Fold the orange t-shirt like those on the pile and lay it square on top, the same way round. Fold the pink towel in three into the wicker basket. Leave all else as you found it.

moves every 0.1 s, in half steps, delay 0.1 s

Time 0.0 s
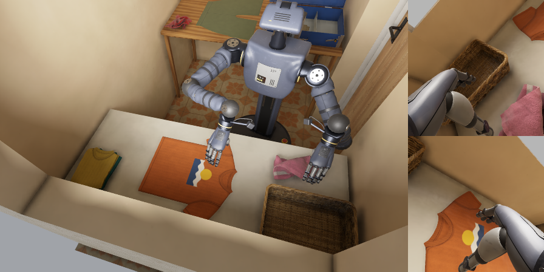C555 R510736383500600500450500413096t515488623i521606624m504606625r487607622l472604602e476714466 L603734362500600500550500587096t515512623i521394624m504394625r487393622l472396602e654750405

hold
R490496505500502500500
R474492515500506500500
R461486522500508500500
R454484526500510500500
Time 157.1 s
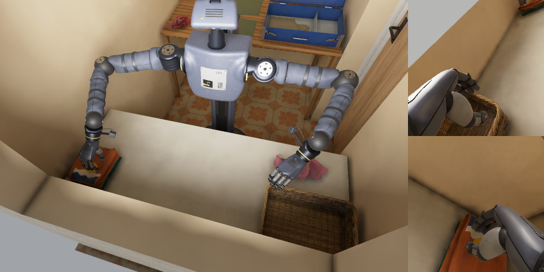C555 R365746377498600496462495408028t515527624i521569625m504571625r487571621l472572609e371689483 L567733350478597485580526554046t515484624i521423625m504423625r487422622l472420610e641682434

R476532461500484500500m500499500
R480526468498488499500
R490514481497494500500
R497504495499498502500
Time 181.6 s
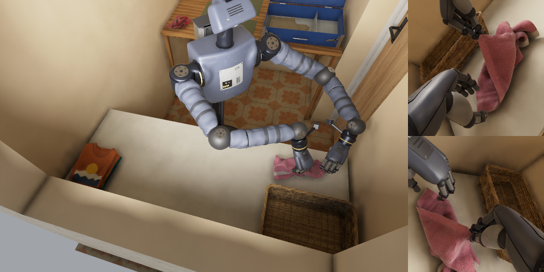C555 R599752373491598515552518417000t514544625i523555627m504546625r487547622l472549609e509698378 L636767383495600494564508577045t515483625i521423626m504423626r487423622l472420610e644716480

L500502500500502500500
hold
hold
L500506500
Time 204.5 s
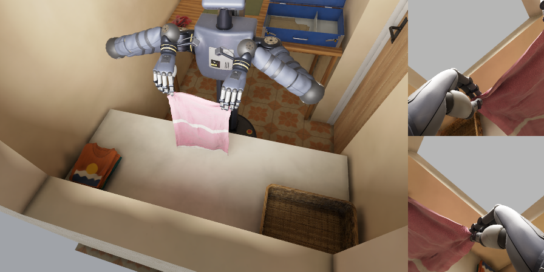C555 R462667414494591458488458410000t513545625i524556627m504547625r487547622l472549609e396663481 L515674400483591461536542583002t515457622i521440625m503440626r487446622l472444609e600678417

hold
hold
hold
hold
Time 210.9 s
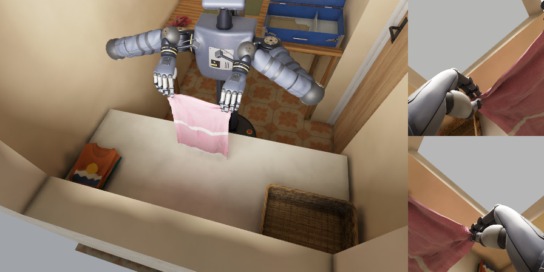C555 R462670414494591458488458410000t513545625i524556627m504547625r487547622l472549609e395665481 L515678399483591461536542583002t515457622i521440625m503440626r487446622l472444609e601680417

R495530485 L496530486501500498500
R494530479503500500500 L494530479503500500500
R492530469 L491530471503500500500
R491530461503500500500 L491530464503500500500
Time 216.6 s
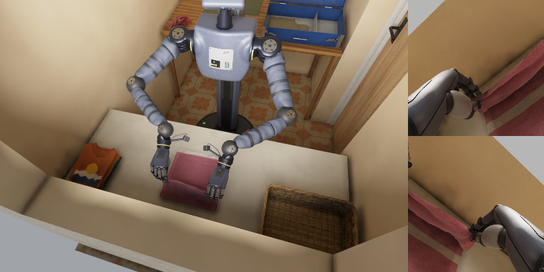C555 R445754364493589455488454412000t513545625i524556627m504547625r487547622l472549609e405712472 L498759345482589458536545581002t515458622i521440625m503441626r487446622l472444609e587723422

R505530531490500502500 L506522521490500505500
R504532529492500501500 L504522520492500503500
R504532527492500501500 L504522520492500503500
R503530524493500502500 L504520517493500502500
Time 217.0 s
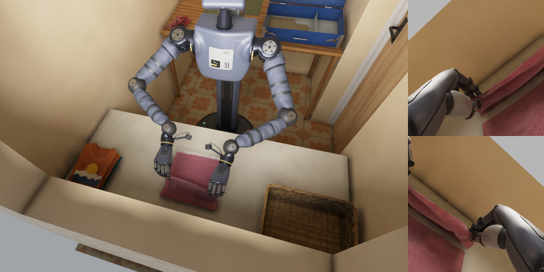C555 R446761370493585448488448415000t513545625i524556627m504547625r487547622l472549609e403719479 L499764349479586453535552578002t515457622i521440625m503440626r487446622l472444609e590729427

R502528520494500500500 L505520515495500503500
R500526518494500500500 L505516512495500503500
R501524517494500500500 L504516511496500502500
R501520514 L502514510496500502500
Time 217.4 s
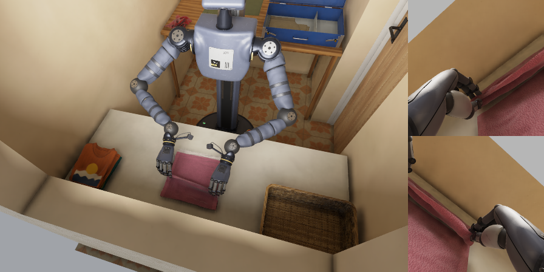C555 R447767374493583444489444418000t513545625i524556627m504547625r487547622l472549609e403724483 L500768352477583449534556576002t515457622i521440625m503440626r487446622l472444609e592734431

R499512507497500500500
hold
R500500500 L501500498
hold
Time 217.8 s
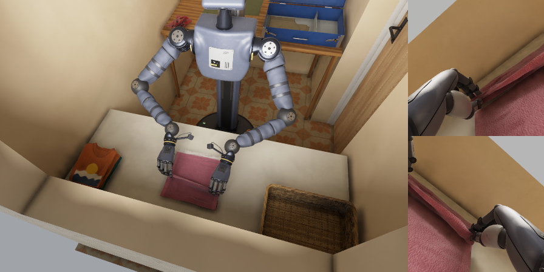C555 R447769375492582443489442419000t514545625i524556627m504547625r487547622l472549609e404727485 L500769353476582448533557575002t515457622i521440625m503440626r487446622l472444609e592736432

hold
R499504504497500500500 L502502501497500500500
R499508507494500500500 L503506505493500502500
R499512510493500502500e501510508 L503510508492500503500
R499514510492500501500e502510510 L503512508492500503500
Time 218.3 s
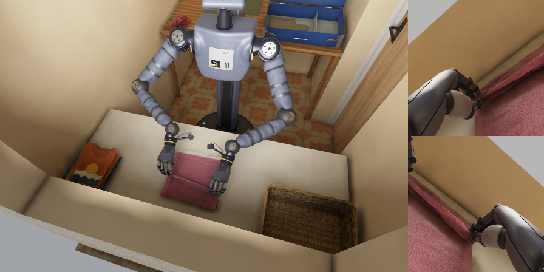C555 R447770376492581441489441420000t514545625i524556627m504547625r487547622l472549609e404728486 L500770353476581446533559574002t515457622i521440625m503440626r487446622l472444609e592737433

R501514511492500501500 L502512507492500503500
R499510510493500502500 L502510507493500502500
R498506506
hold
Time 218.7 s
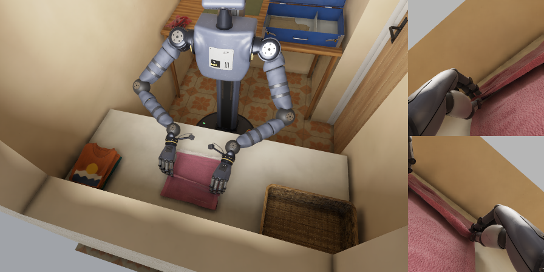C555 R447772378492577437490436424000t514545625i524556627m504547625r487547622l472549609e405731488 L501772355474577442532564570002t515457622i521440625m503440626r487446622l472444609e592740437

L501500498
hold
Rt506535482m501491495
R498500499t504526488i496480492m500495497r500502500l500502500 L501498498
R497498497t503511496i497488496m500500499r500503500l500503500 L500498497
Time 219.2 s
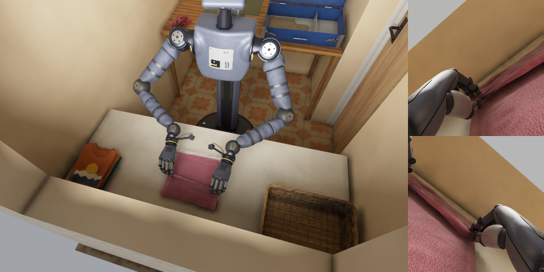C555 R447772378491577436490436424000t513545625i524557627m503546625r487547622l472549609e405731489 L501773355474577442532564570002t515457622i521440625m503440626r487446622l472444609e592741437

R498498496t502491500i497504499m501510501r499513502l500510500 L500496497499498502500t501495498i499508498m501504498r500499500l500499500
R498496496t501493501i496498499m501503500r500503500l500503500 L498496496t500504501i500502499m501500499r500494500l500495500e500496494
R500496497t501483501i497506499m500508501r500507499l500509500 L500498497500500500500t500510502i500499500m500498499r500492500l500494500
R500496497t500493500i498500498m501504500r501501499l500503500 L500496497t500512502i500497500m500496499r500492500l500492500
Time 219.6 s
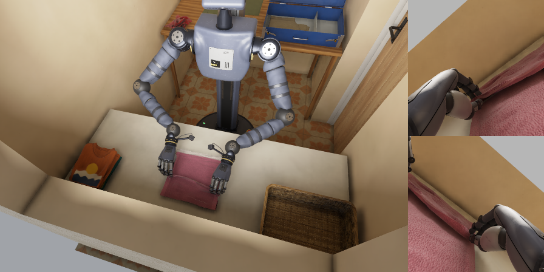C555 R447772377491577436490436424000t515542624i522556626m504552625r487555622l472556609e405731488 L501772354474576441531565570005t515460623i521440625m504440625r487443622l472441609e592740437

R500496497t500489500i499508499m501511500r500510500l500508500 L498498499t500512502i500495500m500496500r500494500l500493500
R501496496t500498500i500501500m501504500r500503500l500503500 L497498497t500507501i500496500m500496500r500496500l500494500
R501498496t500492500i500508500m500509500r500509500l500508500 L497496497i500496500m500497500r500496500l501496500
R500498497t500497500i500503500m500504500r500504500l500505500 Lt500504500i500497500m500496500r500496500l501496500
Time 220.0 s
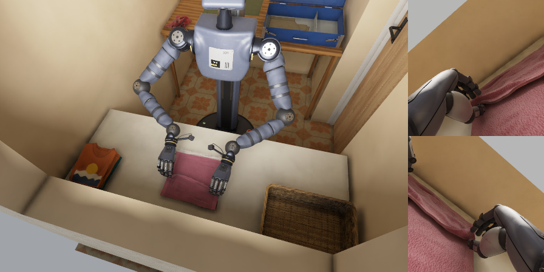C555 R447771376491577436490436424013t515532624i521561626m504561625r487561622l472563609e405730488 L500771354474576441531564570021t515471625i521436625m504436625r487436622l472433610e592740436

R500496497t500493500i500507500m500507500r500507500l500508500 L498498499t500505499i500496500m500496500r500496500l500496500
R500496497 L498498499t500503500
Ri500504500r500503500 Lt500502500
Lt500501500
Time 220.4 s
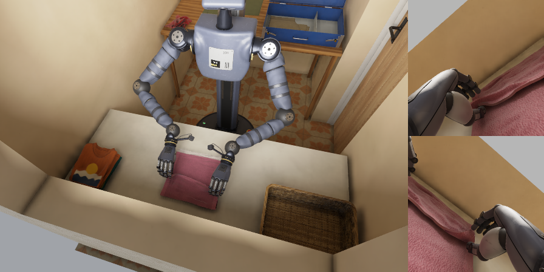C555 R447771376491577436490436424027t515526624i521568625m504568625r487568622l472571609e405730487 L500771353474577441531564570029t515475624i521431625m504431625r487431622l472429609e592739435

Lt500501500
hold
hold
hold
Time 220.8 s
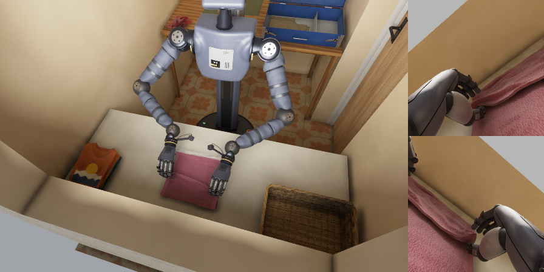C555 R447771376491577436490436424028t515525624i521569625m504568625r487569622l472571609e405730487 L500771353474577441531564570029t515475624i521431625m504431625r487431622l472429609e592739435

hold
Lt500501501
hold
R502498510 L503498508
R506498518501500498500 L507498519503500500500
R508498525503500500500 L508498528504500498500
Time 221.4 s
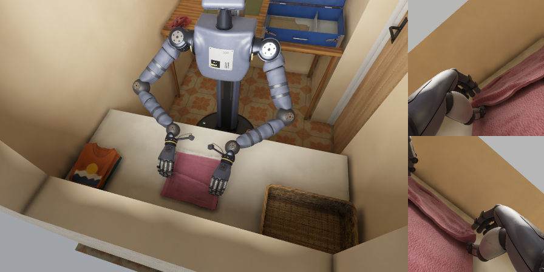C555 R447770377491577437490436424028t515525624i521569625m504568625r487569622l472571609e405730488 L501771354474577441531564570029t515475625i521431625m504431625r487431622l472429609e592739436

R509498529503500500500m500501500r500501500 L508498531t500502500
R508498531506500500500 L510496532504500498500t500501499
R510494532508500499500t500498500i500502500m500502500r500502500l500502500 L510494535505500497500i500499500m500499500r500498500l500498500
R512488532511500499500e485482503 L510490537510500495500
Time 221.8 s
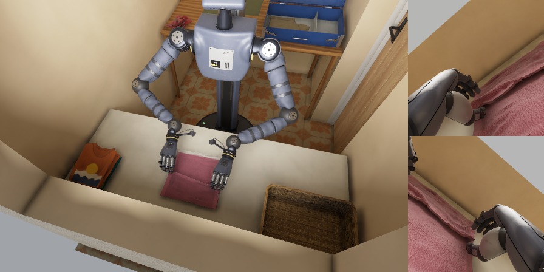C555 R449770383492579439490439422029t515525624i521569625m504569625r487570622l472571609e403730491 L502770361475579444532562572030t515476624i521431625m504431625r487431622l472429609e596740437

R512484532515500497500t500497500i500503500m500503500r500503500l500503500e483474499 L510486537514500493500t500502500i500497500m500497500r500497500l500497500
R514482530518500497500 L510482537515500495500i500498500
R515480531520500498500t500496500i500503500m500503500r500503500l500503500 L510480537516500493500t500503500i500497500m500497500r500497500l500497500e520476488
R514480533520500498500 L512482539518500491500e517474486
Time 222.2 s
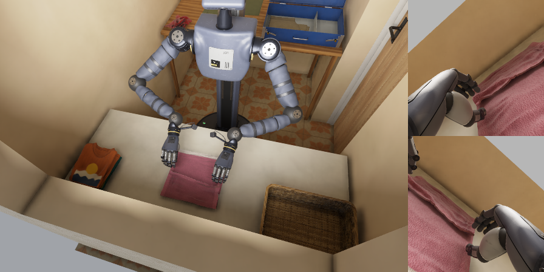C555 R452767390493586449488448415035t515522624i521572625m504572625r487573622l472574609e400726491 L505767370479585452534553578034t515478624i521429625m504428625r487428622l472426610e601737437

R514480530521500497500t500496500i500503500m500503500r500503500l500503500 L512482539518500491500t500504500i500496500m500496500r500496500l500497500
R514484530521500497500i500503500l500503500 L509484539519500493500
R512484529520500498500t500497500i500503500m500503500r500503500l500503500 L509482536519500493500t500504500i500496500m500496500r500496500l500496500
R511484528518500497500i500503500m500503500r500503500l500503500 L509482536518500491500
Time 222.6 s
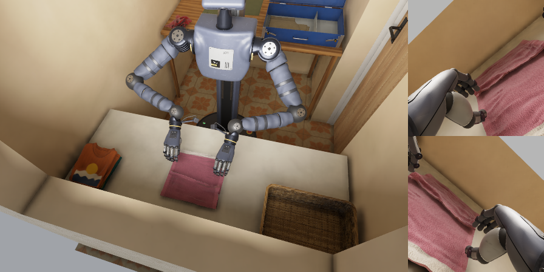C555 R455763398495592462488462408042t515518624i521575625m504575626r487576622l472578609e397721490 L507764379484592464537540584042t515481624i521425625m504424625r487424622l472423610e604732435

R510484525518500497500t500497500i500503500m500504500r500504500l500503500 L509484536518500491500t500504500i500497500m500497500r500497500l500496500
R510486522518500497500 L508484533518500491500
R512486520517500499500t501496500i500503500m500503500r500503500l501503500 L508486531516500493500t501503500i500497500m500497500r500497500l501497500
R510488519514500499500 L505488528515500495500
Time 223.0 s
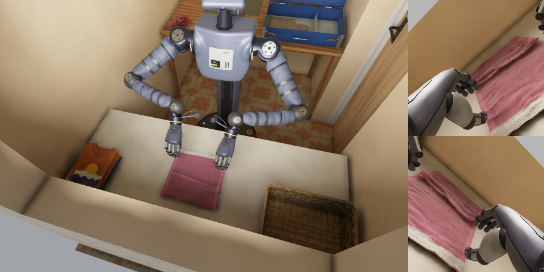C555 R457760403497597475487475404048t514516624i521579625m504579626r487579622l472581609e397718488 L510761387490596476539526588049t514485624i521421625m504421625r487421622l472418610e604729433

R509490518513500498500i500502500m500502500r500502500l500502500 L505488525515500495500t500502500i500498500m500498500r500498500e498484487
R505492515513500498500l500501500 L505488522512500495500l500499500
R504492511511500499500t500499500i500501500 L504492517510500495500i500499500
R503494505 L501496511
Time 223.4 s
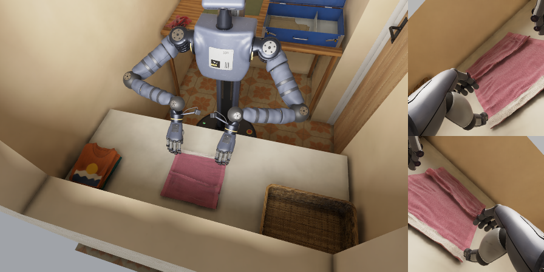C555 R459758407498599484487484402053t515513624i521581625m504581626r487582622l473584609e396716486 L511758392493599485540516590053t515487624i521419625m504419625r487419622l473416610e604727431

hold
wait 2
R500500503 L502500501
R502500507 L503500505 B502500500
R504500511e496494502 L504500511 B505500500
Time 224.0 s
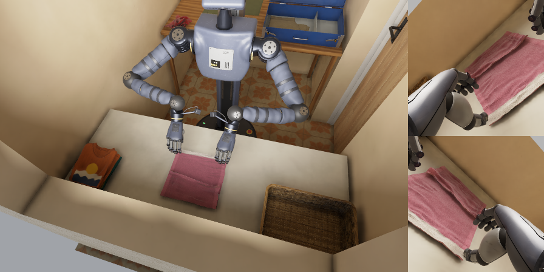C555 R459758408498599486487486402054t515512624i521581625m504581626r487582622l473584609e397715486 L511758393494599487540514591053t515487624i521419625m504419625r487419622l473416610e604726430

R504502514 L504500514 B508500500
R504502517 L504502517 B510500500
R505500522 L505502522 B512500500
R508500525 L506500526 B514500500
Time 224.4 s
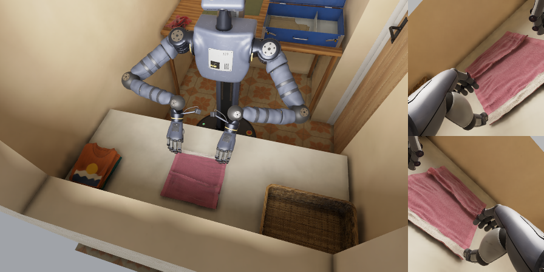C555 R459758408498599486487486402054t515512624i521581625m504581626r487582622l473584609e395715484 L511758393494599487540515591053t515487624i521419625m504419625r487419622l473416610e604727428

R508500528 L508500528 B515500500
R508500528 L508500528 B515500500
R508500528 L508500528 B515500500
R508500528 L508500528501500498500 B514500500
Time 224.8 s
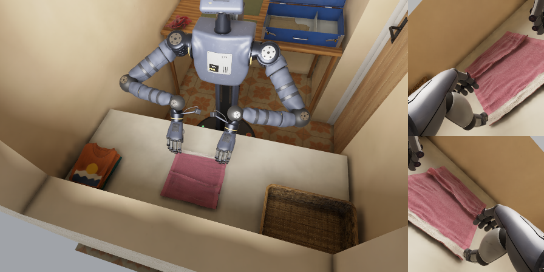C555 R459758408498599486487486402054t515512624i521581625m504581626r487582622l473584609e393715480 L511758393494599487540515591053t515487624i521419625m504419625r487419622l473416610e604728424

R506500526 L508500525 B513500500
R506500524 L506500524 B512500500
R504500520 L506500521 B511500500
R505500515 L503500515 B508500500
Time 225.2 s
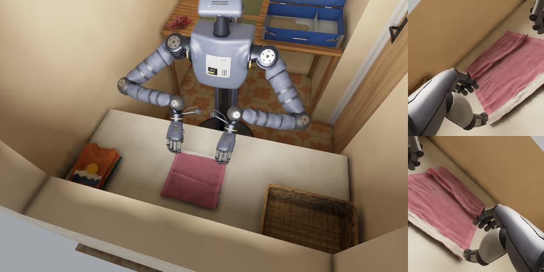C555 R459758408498599486486486402054t515512624i521581625m504581626r487582622l473584609e391716476 L511758393495599487540514591053t515487624i521419625m504419625r487419622l473416610e604729420

R504500511 L502500510 B505500500
B503500500
L502498504
hold
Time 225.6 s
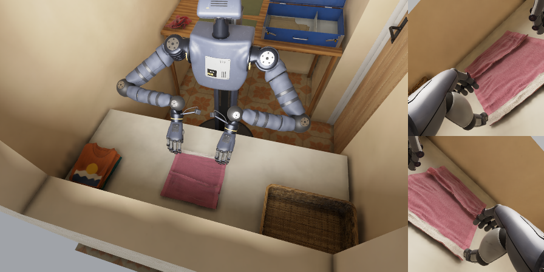C555 R459758408498599486487486402054t515512624i521581625m504581626r487582622l473584609e390717474 L511758393495599487540514591053t515487624i521419625m504419625r487419622l473416610e603729418

L500500500
hold
hold
R502512501503502500500 L500512503501498498500
R503524503 L500524506504498498500
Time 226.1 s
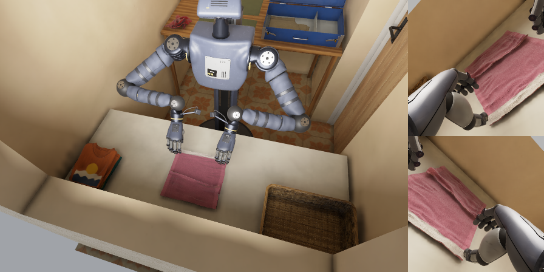C555 R459758408498599486486486402054t515512624i521581625m504581626r487582622l473584609e390717474 L511758393495599487540514591053t515487624i521419625m504419625r487419622l473416610e603729418

R503532503504502498500 L500532506504498498500
R502534504506504500500 L500534506504496498500
R502534504506504500500 L499532507504496498500
R502528504506502500500 L500528506504498498500
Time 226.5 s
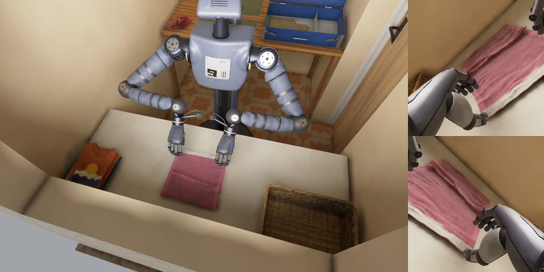C555 R460765409498599490484490402054t515512624i521581625m504581626r487582622l473584609e391720474 L511765394496599490538510592053t515487624i521419625m504419625r487419622l473416610e603732419

R502516501 L500516503
hold
hold
hold
R500508500 L500508500
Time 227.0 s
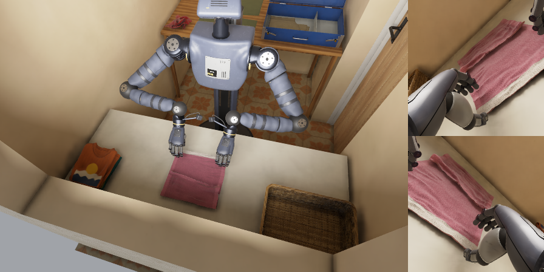C555 R460768409499600492483492402054t515512624i521581625m504581626r487582622l473584609e392722474 L511768395497600492537509592053t515487624i521419625m504419625r487419622l473416610e603733421

R500516500 L500516500
R502522501 L500522500
R500524500 L500524500
R500524500 L499524502
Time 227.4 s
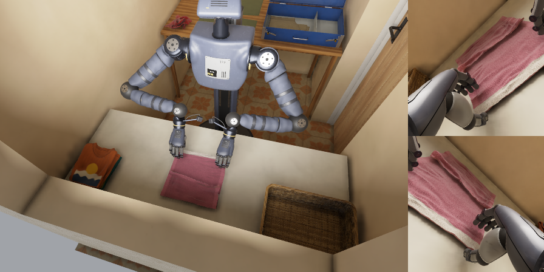C555 R460772409499600492484492402054t515512624i521581625m504581626r487582622l473584609e393723475 L511772395497600492537509592053t515487624i521419625m504419625r487419622l473416610e603734422

R499520502 L500520500
R500510500e501498498 L500512500
Re500498497
hold
